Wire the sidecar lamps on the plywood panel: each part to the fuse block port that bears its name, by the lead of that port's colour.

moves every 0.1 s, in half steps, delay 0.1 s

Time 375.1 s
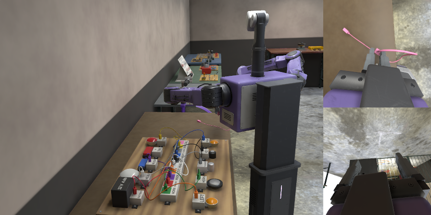C517 R663651764557582501497501600094e696577717 L593661735512583555593509465016e512610667

R525542529 L611478482502494477500e553510534
R516528518 L577482486502502489500
R506512508501498499500 L538490494
R500504503 L514496496
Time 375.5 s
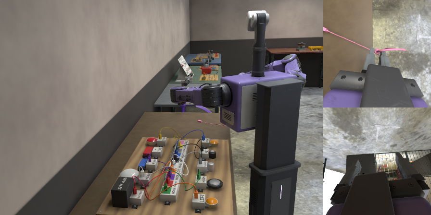C517 R667658768561579502497500600094e694581719 L609658732520581555594500466016e520611672

hold
hold
hold
R501500499
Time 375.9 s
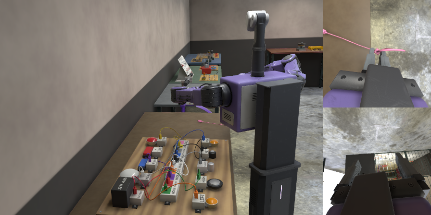C517 R667658768562579502496500600094e694581719 L610658732520581555594500466016e520611672

B500500506
B500500516
B500500530
R494498500 B500500543
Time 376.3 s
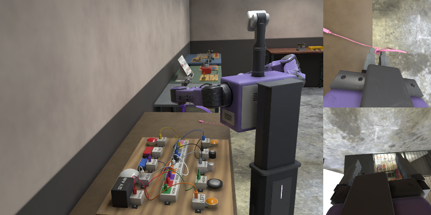C517 R662658770561579505492500600094e690581722 L605658732518581556595500470016e518611669

L496498499 B500500555
B500500565
R497500500 B500500573
L499500499 B500500579
